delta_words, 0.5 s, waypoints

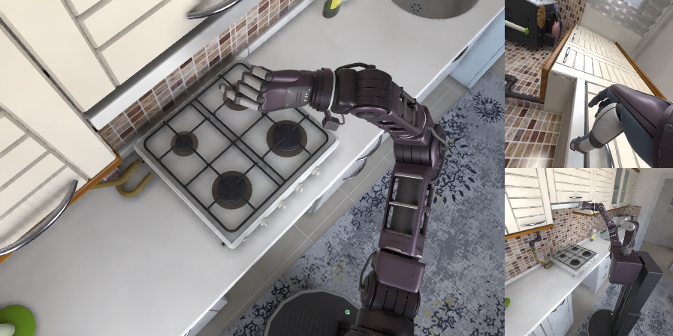R -24 539 355, -76 23 61, -65 -37 -66, 42, tips 12 2 105, 13 75 105, 6 37 63, -9 34 55, -18 33 50. Camera 2142, -1 94 35, 100 1 0

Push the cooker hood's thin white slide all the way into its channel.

R right 2 down 2 near 2 tipright 1 close 2t501501500i500500500m500500500r500500499l500500500
